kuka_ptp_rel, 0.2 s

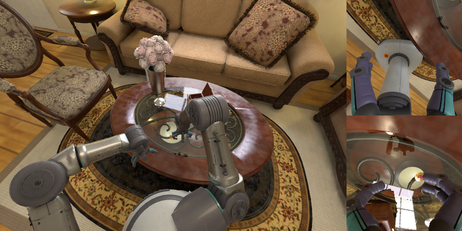R joints 134 8 -4 108 -6 -26 -69, 327 -227 117, 0 0 -100, 40 91 0, 46, tips 0 -30 85, 8 27 85, -8 27 85. L joints 119 7 72 101 117 73 -5, 275 -23 213, 0 0 -100, 0 -100 0, 83, tips 0 50 96, 8 -49 97, -8 -49 97. Torso joints 20. Camera 45 -33 778, 52 -27 -81, -46 -89 0

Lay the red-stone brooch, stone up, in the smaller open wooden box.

R: PTP_REL {A1 -9.32, A2 -2.16, A3 0.98, A4 -11.91, A5 3.37, A6 -2.51, A7 5.35}
R: GRIP(42.4)
R: SET_thumb({thumb_x 0.0, thumb_y 3.0, thumb_z -0.7})
